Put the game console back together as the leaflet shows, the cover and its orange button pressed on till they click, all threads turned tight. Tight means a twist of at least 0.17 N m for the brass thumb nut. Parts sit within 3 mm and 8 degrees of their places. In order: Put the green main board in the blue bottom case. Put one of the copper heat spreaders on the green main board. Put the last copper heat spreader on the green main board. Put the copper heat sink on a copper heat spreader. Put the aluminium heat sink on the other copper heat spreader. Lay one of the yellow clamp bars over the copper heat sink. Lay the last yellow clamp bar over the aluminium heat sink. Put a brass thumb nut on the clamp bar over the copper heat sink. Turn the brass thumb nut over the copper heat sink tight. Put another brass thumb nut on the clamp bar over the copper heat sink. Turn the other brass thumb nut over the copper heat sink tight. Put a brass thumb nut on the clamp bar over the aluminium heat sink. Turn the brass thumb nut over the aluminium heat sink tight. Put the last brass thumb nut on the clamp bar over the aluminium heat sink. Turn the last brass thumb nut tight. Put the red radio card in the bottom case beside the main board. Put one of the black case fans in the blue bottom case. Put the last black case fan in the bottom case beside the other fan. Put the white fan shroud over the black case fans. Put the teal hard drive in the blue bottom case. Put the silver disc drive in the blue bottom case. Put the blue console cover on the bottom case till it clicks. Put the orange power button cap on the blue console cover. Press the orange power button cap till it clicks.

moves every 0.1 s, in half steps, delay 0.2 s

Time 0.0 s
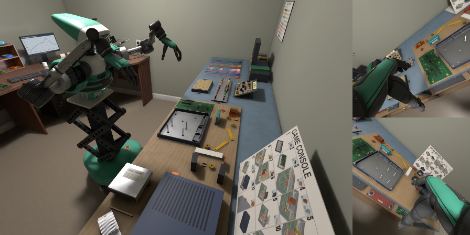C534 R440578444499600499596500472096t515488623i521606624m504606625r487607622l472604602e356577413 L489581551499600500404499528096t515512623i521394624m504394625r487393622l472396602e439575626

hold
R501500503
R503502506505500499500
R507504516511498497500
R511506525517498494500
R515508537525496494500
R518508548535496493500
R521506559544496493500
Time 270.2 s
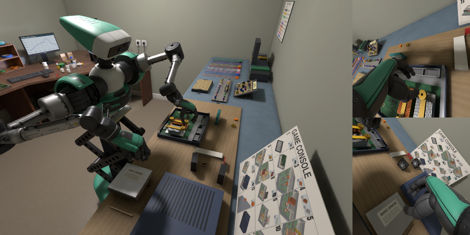C534 R461620366500600500600500509032t515523625i523571626m506570626r490540566l478539560e354588354 L516634444499600501405499469036t515479625i524428626m506428625r490460565l478460557e497562518

L603498530499490497500l501500501e506512510
L603498530499488497500
L601500529500488500500l501501501
L602500528498490499500
L602500528499490497500
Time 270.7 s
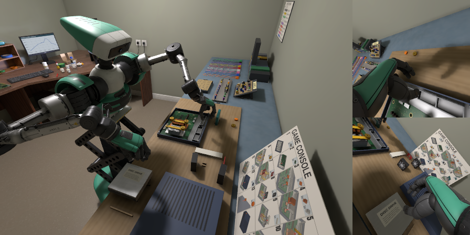C534 R461620366501600500600499509032t515523625i523571626m506570626r490540566l478539560e354588354 L542634452499600500408499460036t515479625i524428626m506428625r490460566l479460559e498565522

L602502528499490497500e505520473
L600508527501490498500e503524460
L594518525499492497500
L582534523499494497500
L560548517499496497500
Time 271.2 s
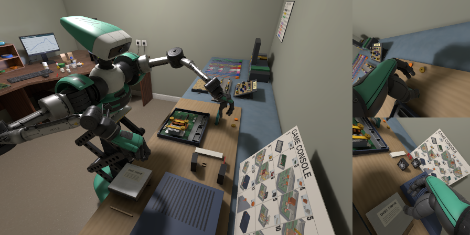C534 R461620366500600500600500509032t515523625i523571626m506570626r490540566l478539560e354588354 L569635459499600500412499452036t515479625i524428626m506428625r490460566l479461560e499571516

L537554508
L518552501
L505542499
L500522500
hold
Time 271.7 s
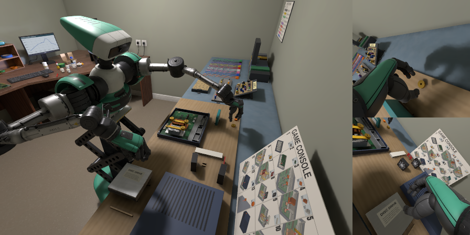C534 R461621366500600500600500509032t515523625i523571626m506570626r490540566l478539560e354588354 L583646463499600500414499449036t515479625i524428626m506428625r490460566l479461560e499582508

hold
hold
hold
L501500498
L500504496
L501506491
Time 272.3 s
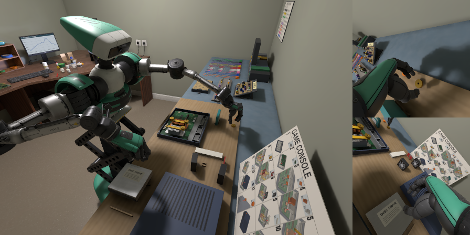C534 R461620366500600500600500509032t515523625i523571626m506570626r490540566l478539560e354588354 L583649463500600500414500449036t515479625i524428626m506428625r490460566l479461560e499584508

L500508493501500498500
L500510496
L500512500
L500512500
L499510502
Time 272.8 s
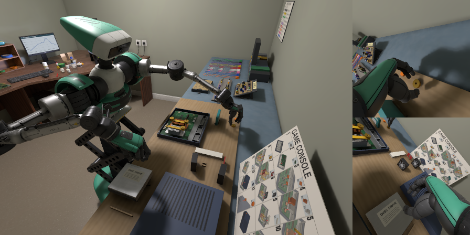C534 R461621366500600500600500509032t515523625i523571626m506570626r490540566l478539560e354588354 L584651462501600500414501449036t515479625i524428626m506428625r490460566l479461560e499585505

L500510500
L500510500
L500512500
L500510500
L500508500
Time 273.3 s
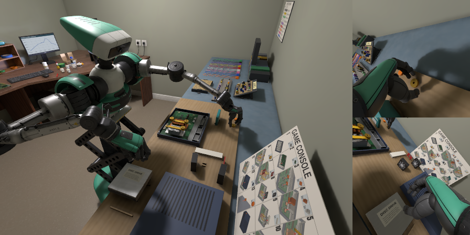C534 R461620366500600500600500509032t515523625i523571626m506570626r490540566l478539560e354588354 L584654462501600500414501449036t515479625i524428626m506428625r490460566l479461560e499587505

L500506500
L500506500
L500508500
L500500500
hold
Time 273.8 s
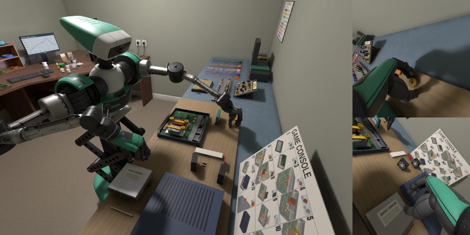C534 R461620366500600500600500509032t515523625i523571626m506570626r490540566l478539560e354588354 L584656462501600500414501449036t515479625i524428626m506428625r490460566l479461560e499588504

hold
hold
hold
hold
L499496502
Lt500496500i500504500m500503500
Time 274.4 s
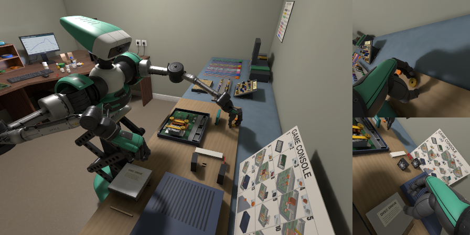C534 R461620366500600500600500509032t515523625i523571626m506570626r490540566l478539560e354588354 L584656462500600500414500449036t515479625i524428626m506428625r490460566l479461560e499588504

L499496502500502500500t500494500i500506500m500505500
Li500507500m500505500
Lt500495500i500507500m500505500
L500498500500498500500t500495500i499507500m500505500
Lt500495500i499507500m500505500
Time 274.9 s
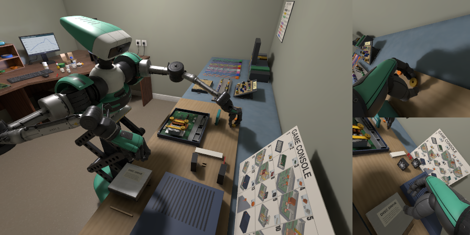C534 R461620366500600500600500509032t515523625i523571626m506570626r490540566l478539560e354588354 L583655462500600500413500450026t515474625i524433626m506432625r490460566l479461560e499588505

Lt500500499i500502499m500505500
Lt500497499i500504499m500501500
Lt501491497i499505498m500502498r500500499l500500499
Lt501485497i499507498m500504498r500500497l500500497
Lt502485496i499507498m500505498l501500497
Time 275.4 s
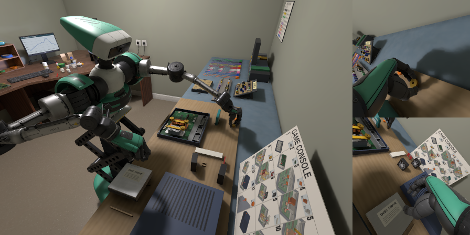C534 R461620366500600500600500509032t515523625i523571626m506570626r490540566l478539560e354588354 L584655462500600500414500449019t515472624i524440626m506437626r490460566l479461560e499588505

Lr500500497
L499494502m499506497r500500497l501499497
L499488502i498508497
L500480500r500500497l500500498
L498470499m500506498r500499497l500500498
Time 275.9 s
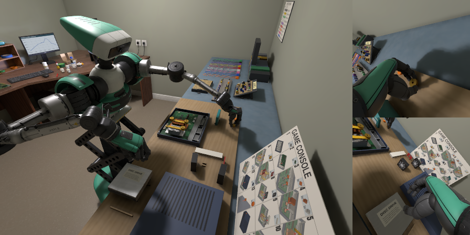C534 R461621366500600500600500509032t515523625i523571626m506570626r490540566l478539560e354588354 L583655462500600500414500449016t515470624i525440626m507437625r490460562l479461556e499588505

L497456501
L491440499
L476428497501498503500r500499498l500499499
L453428493e500446535
L424440490500498500500e500440547
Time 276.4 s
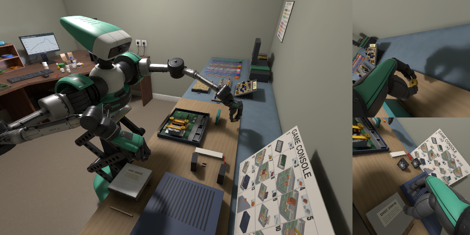C534 R461621366500600500600500509032t515523625i523571626m506570626r490540566l478539560e354588354 L582644462500600500414500449016t515470624i524440626m506437625r490459558l479460553e499583508

L402460489500496500500r499499499l500499499
L389478488
L384494485501496503500
L384500485e496480523
L384502485500496504500e496480511
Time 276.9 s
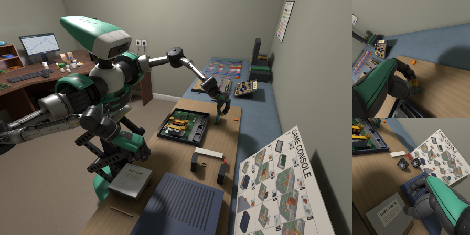C534 R461620366500600500600500509032t515523625i523571626m506570626r490540566l478539560e354588354 L560632459501600500415501447016t515470624i524440626m506437625r490458556l478458551e499570520

L384500485
L382502484501496503500
L382500484501496503500
L382502484e498488480
L382502484501498503500e491476472
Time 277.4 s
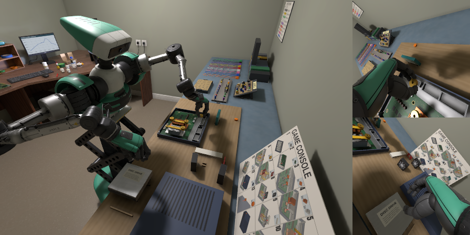C534 R461620366500600500600500509032t515523625i523571626m506570626r490540566l478539560e354588354 L533632455500600500417500445016t515470624i524440626m506437625r490458556l478458551e498566524

L384502485501498503500e486464464
L386502484501498503500e479454453
L394506486e479464448
L408508487501498503500e485480454
L427516490e485482459
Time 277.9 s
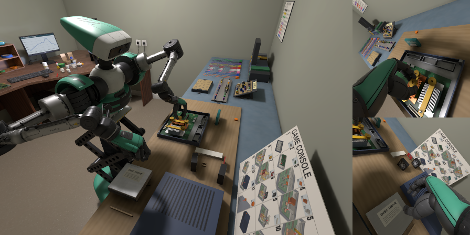C534 R461620366500600500600500509032t515523625i523571626m506570626r490540566l478539560e354588354 L500632451500600500418500443016t515470624i524440626m506437625r490458556l478458551e495559516

L450526494e485484463
L472524497e491492476
L487514499
hold
hold
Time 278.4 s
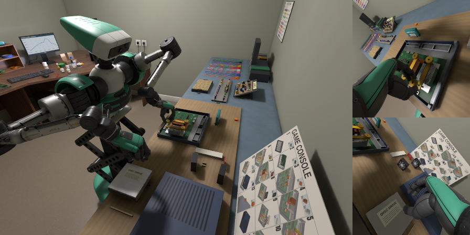C534 R461621366500600500600500509032t515523625i523571626m506570626r490540566l478539560e354588354 L486637449499600501418500442016t515470624i524440626m506437625r490458556l478458551e491554506

hold
hold
L501502498
L500506500
L498508499
L498508499
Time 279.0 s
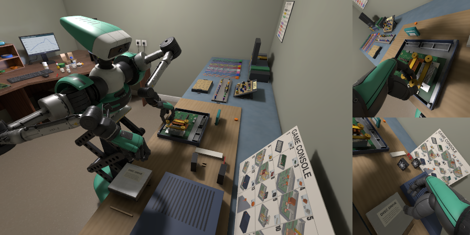C534 R461620366500600500600500509032t515523625i523571626m506570626r490540566l478539560e354588354 L486637449499600501418499442016t515470624i524440626m506437625r490458556l478458551e492554506

L500508500
L500508500
L500508500
L500506500
L499506502
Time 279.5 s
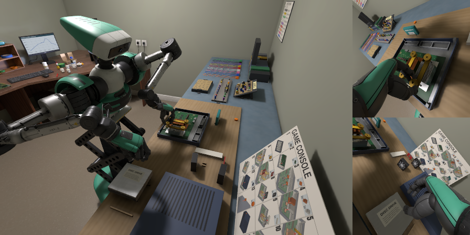C534 R461620366500600500600500509032t515523625i523571626m506570626r490540566l478539560e354588354 L486640449499600501418499442016t515470624i524440626m506437625r490458556l478458551e492555505

L499506502
L499506502
L499504502
L499498502
hold
hold
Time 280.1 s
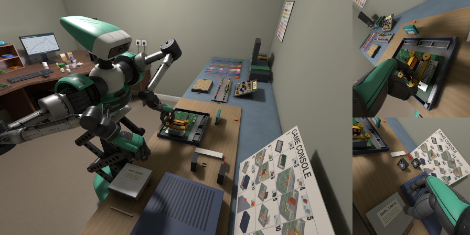C534 R461620366500600500600500509032t515523625i523571626m506570626r490540566l478539560e354588354 L486641449499600500418499442016t515470624i524440625m506438625r490458556l478458551e492556504

hold
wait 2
L499500502498546499500
L499500502497592501500
L500498504499612502500e501478584
L500498504500612500500
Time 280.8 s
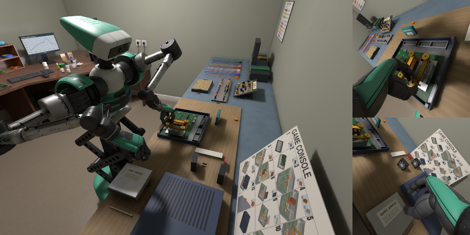C534 R461621366500600500600500509032t515523625i523571626m506570626r490540566l478539560e354588354 L486641449499600500412499452016t516470624i524440625m506438625r490458556l478458551e492556506

L501500503498614499500e497494612
L501500503498614499500t498487496r500499499
L500498504498614499500e485514619
L501500505498610499500
L501500505498594499500e479504571
